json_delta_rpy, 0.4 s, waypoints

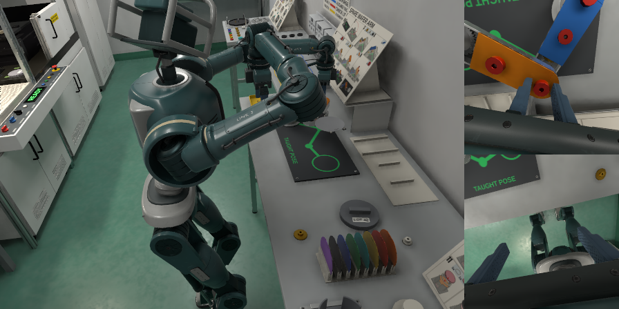R 284 50 323, 0 0 -100, 0 -100 0, 110. L 577 347 159, 0 -1 -100, 33 94 -1, 31. Base. Camera 157 -886 837, 2 80 -60, 99 -8 -9

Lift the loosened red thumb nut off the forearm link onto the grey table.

{"left": {"position": {"x": 0.0, "y": -0.1, "z": -0.1}, "rotation": {"roll": 0.0, "pitch": 0.0, "yaw": -2.5}, "grip": 0.09}, "base": {"forward": -0.2, "left": -0.1, "turn_left": 0.0}}
